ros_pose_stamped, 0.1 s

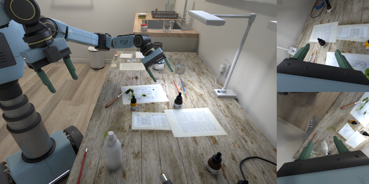R 433 134 1013, 17 16 -97, -14 98 14, 69. L 495 577 906, 79 -8 -61, -49 -68 -55, 85. Camera 899 -1 1268, -58 59 -56, 70 71 2
right_pose: {position: {x: 0.4330, y: 0.1342, z: 1.0129}, orientation: {x: -0.064, y: 0.991, z: 0.076, w: 0.089}}
right_gripper: {position: 0.0690}
left_pose: {position: {x: 0.4950, y: 0.5765, z: 0.9056}, orientation: {x: -0.815, y: 0.375, z: -0.417, w: 0.145}}
left_gripper: {position: 0.0850}

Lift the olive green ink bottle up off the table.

right_pose: {position: {x: 0.4358, y: 0.1429, z: 1.0138}, orientation: {x: 0.137, y: 0.982, z: 0.104, w: 0.080}}
right_gripper: {position: 0.0650}
left_pose: {position: {x: 0.5092, y: 0.5915, z: 0.8873}, orientation: {x: -0.834, y: 0.240, z: -0.488, w: 0.097}}
left_gripper: {position: 0.0810}
